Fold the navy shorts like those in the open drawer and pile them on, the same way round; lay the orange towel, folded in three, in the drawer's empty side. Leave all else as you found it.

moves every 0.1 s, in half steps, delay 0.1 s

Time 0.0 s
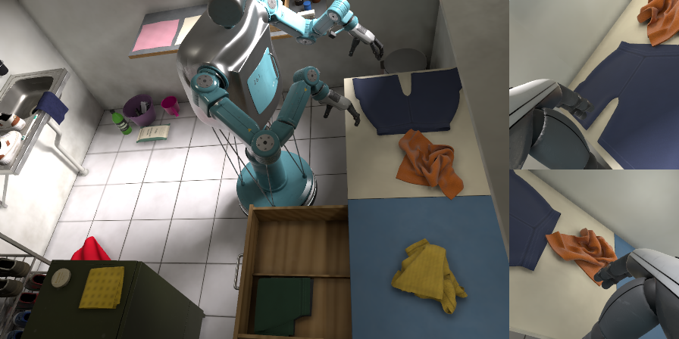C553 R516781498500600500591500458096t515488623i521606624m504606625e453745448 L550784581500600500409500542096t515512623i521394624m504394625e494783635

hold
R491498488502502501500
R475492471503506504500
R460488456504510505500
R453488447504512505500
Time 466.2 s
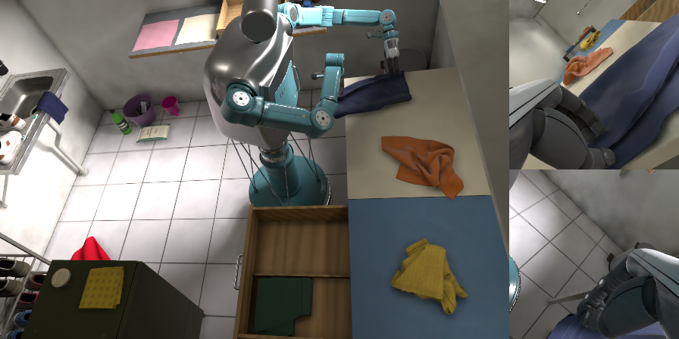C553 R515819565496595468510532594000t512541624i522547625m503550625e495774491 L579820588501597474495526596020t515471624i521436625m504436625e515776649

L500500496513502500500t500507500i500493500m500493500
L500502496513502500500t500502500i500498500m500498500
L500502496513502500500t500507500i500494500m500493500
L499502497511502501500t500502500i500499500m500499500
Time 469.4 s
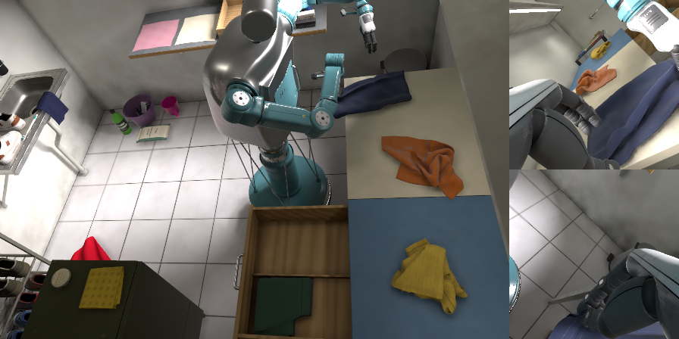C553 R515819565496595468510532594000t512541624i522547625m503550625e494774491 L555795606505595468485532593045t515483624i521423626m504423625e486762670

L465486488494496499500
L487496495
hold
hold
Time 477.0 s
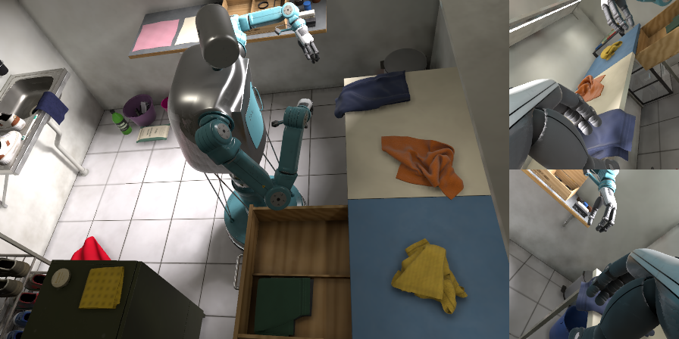C553 R485786509506598519527480594042t515518624i521575625m504575625e452794434 L496793603516594469459535584045t515483624i521423626m504423625e411764647

hold
hold
hold
hold
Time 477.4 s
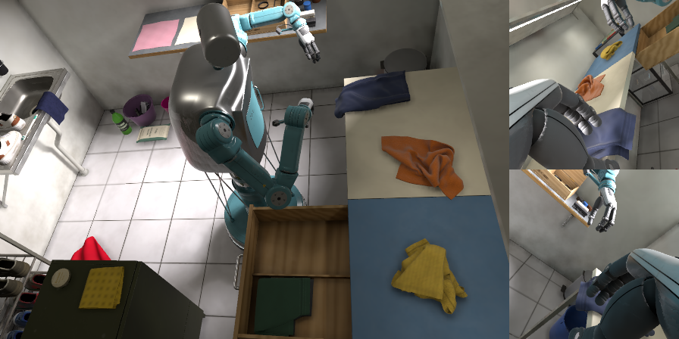C553 R486786509506598519527480594042t515518624i521575625m504575625e452794434 L496793603516594469459535584045t515483624i521423626m504423625e412764647

L498506492497494496500t500502500i500498500m500499500
L494510485493488492500m500498500
L493514480492484489500t500503500i500497500m500497500
L492516477492482486500
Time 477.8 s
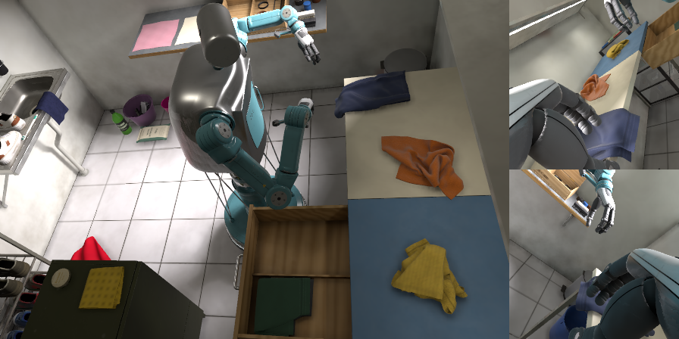C553 R486786509506598519527480594042t515518624i521575625m504575625e452794434 L495795600523592467455540579049t515485624i521421626m504421625e406768644

L491520475488480484500t500504500i500496500m500496500
L492522473486478483500t501502500i500498500m500498500
L493522471487476482500t501505500i500496500m500496500
L493522471487476482500t500502500i500498500m500498500
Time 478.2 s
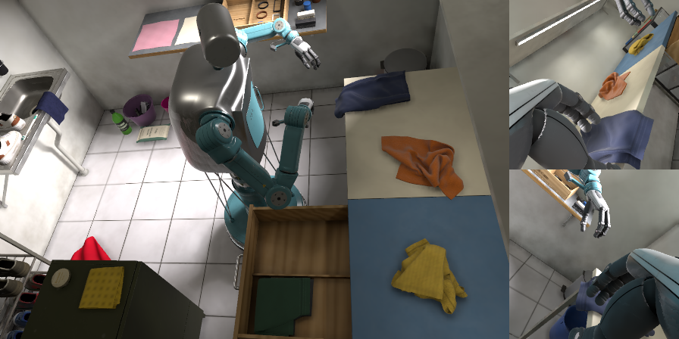C553 R486786509506598519527480594042t515518624i521575625m504575625e452794434 L494799595537586464449551569055t515488624i521418626m504418625e398774637

L493524471487476482500t500505500i500495500m500495500
L495526472489476483500t500502500i500498500m500498500
L497526471488476484500t500506500i500495500m500495500
L497524471488478484500t500503500i500498500m500498500
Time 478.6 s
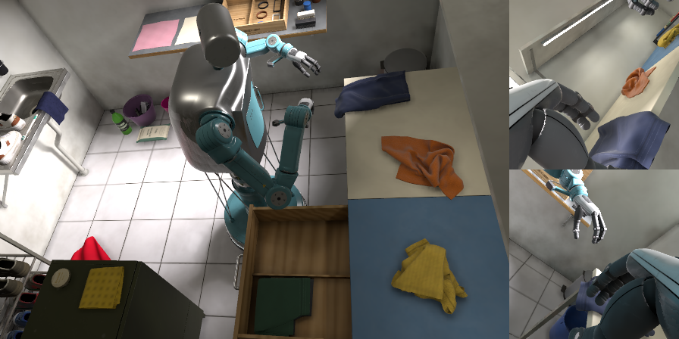C553 R486786509506598519527480594042t515518624i521575625m504575625e452794434 L494804589554577465445564554063t515492624i521414626m504414625e387783622

L498526474488478484500t500506500i500495500m501495500
L497526476488480484500t500502500i500497500m501497500e476526414
L500526475490480485500t500505500i500495500m500495500e479518425
L500528475492482486500t500503500i500497500m500497500e484514432
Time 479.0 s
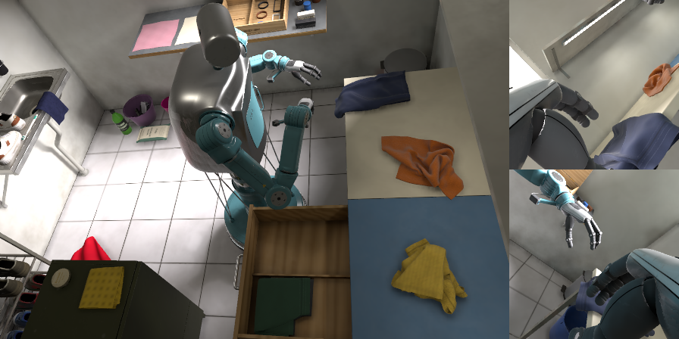C553 R486786509506598519527480594042t515518624i521575625m504575625e452794434 L494809583569565469446575538073t515497625i521409626m504409625e379791600

L502530476491482488500t500505500i500495500m500495500e491514433
L503528477491482488500t500503500i500497500m500497500e495512434
L503528477492484489500t500504500i500496500m500496500e500512436
L502526479494486490500e504510446
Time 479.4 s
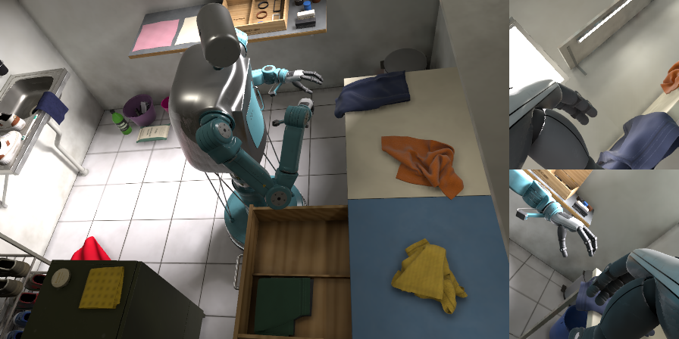C553 R486786509506598519527480594042t515518624i521575625m504575625e452794434 L495815578578557474449582526083t515502624i521404626m504404625e378794586

L503516486497492494500e501502485
Le497494526
Le496490546
L500504500500500500500t500502500i500498500m500497500e496492537
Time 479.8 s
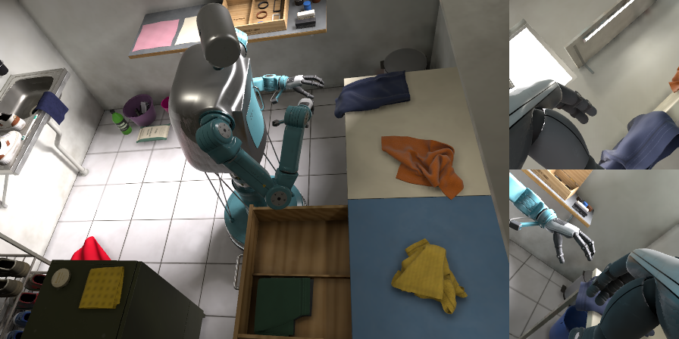C553 R486786509506598519527480594042t515518624i521575625m504575625e452794434 L495817576581554476451584522086t515504624i521402626m504403625e378793587

L503514490497494496500e503504490
L505524482493488492500t500503500i500497500m500497500e507512449
L507528479492486489500m500498500e514516437
L507526479494488490500t500502500e514512449
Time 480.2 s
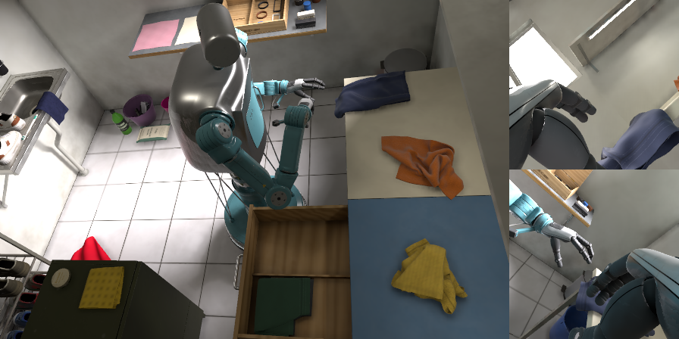C553 R486786509506598519527480594042t515518624i521575625m504575625e452794434 L496820574584550479453587517093t515507624i521399626m504400625e379794584

L505518487496492495500m500499500e508506486
Le500500525
Le497496544
L500500500500500500500e499496545
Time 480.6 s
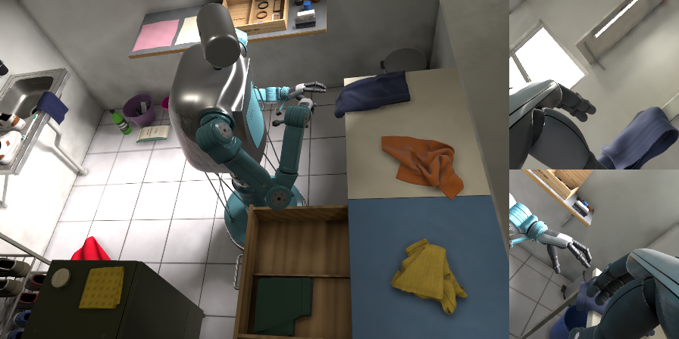C553 R486786509506598519527480594042t515518624i521575625m504575625e452794434 L497823572587546482455589513094t515508624i521399626m504399625e380796580

Lt500501500i500498500m500498500e502496535
L503510495497496496500
L504518488497492494500t500502499i500498499m500497500
L506522485495490493500
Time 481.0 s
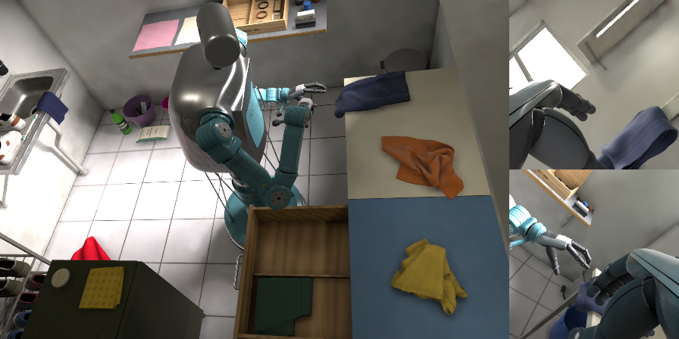C553 R486786509506598519527480594042t515518624i521575625m504575625e452794434 L498825571588544484457590510096t515510624i521399626m504397625e381796583

L507520488495490493500m500499500
L506512494e510508482
hold
hold
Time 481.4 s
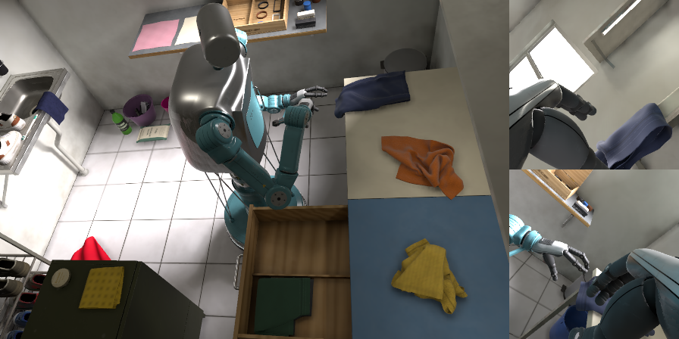C553 R486786509506598519527480594042t515518624i521575625m504575625e452794434 L499828569591541487460591506096t515511623i521400626m504396625e384798577

hold
L514504499
L533506498499500502500t500501500i500495498m500499500
L540508497
